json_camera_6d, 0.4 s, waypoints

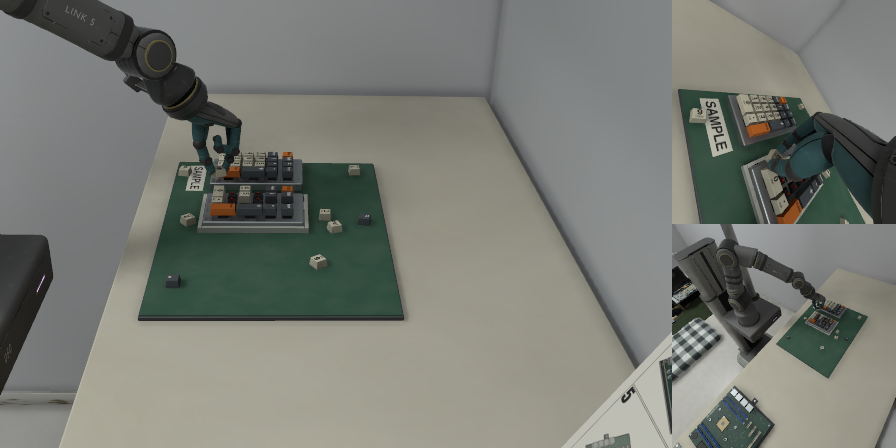R -173 -86 1270, -4 88 48, 84 -23 50, 3, tips 13 28 104, 13 51 105, 6 36 55. Base. Camera 607, 3 -88 -48
{"arm": {"position": [-0.173, -0.086, 1.270], "rotation": [-0.545, -0.420, 0.726, 0.838, -0.230, 0.495], "gripper": 0.003, "thumb": [0.013, 0.028, 0.104], "index": [0.013, 0.051, 0.105], "middle": [0.006, 0.036, 0.055]}, "base": [0.000, 0.000, 0.000]}

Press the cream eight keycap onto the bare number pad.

{"arm": {"position": [-0.135, -0.074, 1.253], "rotation": [-0.931, -0.200, 0.304, 0.363, -0.439, 0.822], "gripper": 0.000, "thumb": [0.014, 0.039, 0.101], "index": [0.014, 0.042, 0.102], "middle": [0.006, 0.037, 0.053]}, "base": [0.000, 0.000, 0.000]}
